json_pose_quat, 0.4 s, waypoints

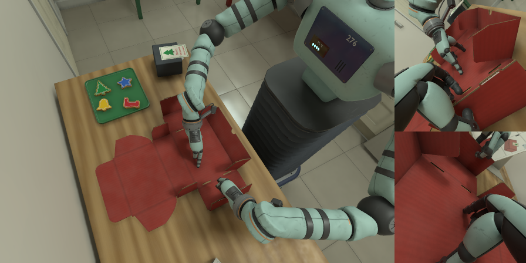R 503 5 10, 0 -1 -100, 34 94 -1, 62, tips 13 -12 102, 13 91 103, 5 36 62. L 495 181 52, 3 -15 -99, -17 97 -15, 17, tips 14 -14 90, 15 -52 92, 5 -36 62. Base. Camera 680 285 759, -25 -41 -87, -89 44 5
{"right": {"position": [0.503, 0.005, 0.010], "rotation": [0.002, -0.170, -0.985, 0.004], "gripper": 0.062, "thumb": [0.013, -0.012, 0.102], "index": [0.013, 0.091, 0.103], "middle": [0.005, 0.036, 0.062]}, "left": {"position": [0.495, 0.181, 0.052], "rotation": [0.008, -0.087, 0.993, -0.074], "gripper": 0.017, "thumb": [0.014, -0.014, 0.090], "index": [0.015, -0.052, 0.092], "middle": [0.005, -0.036, 0.062]}, "base": [0.000, 0.000, 0.000]}

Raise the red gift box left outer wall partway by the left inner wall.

{"right": {"position": [0.503, 0.005, -0.001], "rotation": [0.002, -0.169, -0.986, 0.000], "gripper": 0.047, "thumb": [0.012, -0.005, 0.104], "index": [0.014, 0.092, 0.102]}, "left": {"position": [0.495, 0.200, 0.050], "rotation": [0.008, -0.087, 0.993, -0.083], "gripper": 0.014, "thumb": [0.013, -0.015, 0.090], "index": [0.016, -0.044, 0.092]}}
